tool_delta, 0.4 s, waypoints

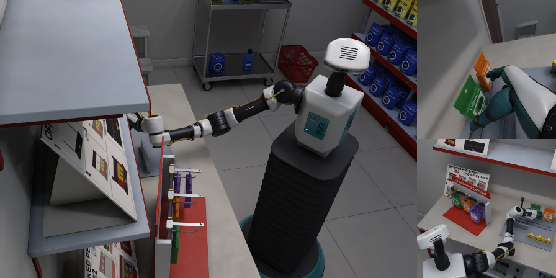R -314 1109 1322, -79 59 -17, -22 0 98, 96, tips 16 -12 123, 24 106 124, 7 106 125, -10 41 66, -22 39 60. Base. Camera 1226, 6 65 76, 100 -10 0

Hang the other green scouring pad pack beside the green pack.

R509500548501501500500t501499500i500500500m500500500r500500499l500500500 B500500500
